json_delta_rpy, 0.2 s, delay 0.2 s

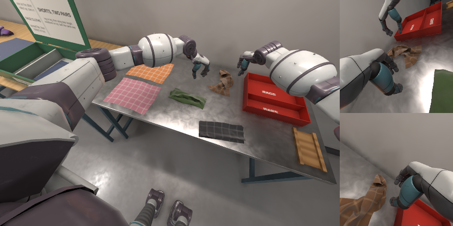R 982 -125 139, 14 2 -99, 98 17 14, 47, tips 22 24 153, 30 92 155, 6 92 155. L 859 118 102, 0 -2 -100, -72 69 -2, 44, tips 22 -26 153, 30 -90 155, 6 -91 155. Base. Head 24 57. Camera 156 29 670, 49 22 -84, 41 -91 0

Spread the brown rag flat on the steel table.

{"right": {"position": {"x": -28.4, "y": -6.3, "z": -1.6}, "rotation": {"roll": -0.7, "pitch": 1.6, "yaw": 1.5}}, "left": {"position": {"x": 2.9, "y": -10.1, "z": -0.3}, "rotation": {"roll": 0.0, "pitch": -0.1, "yaw": 0.4}}}
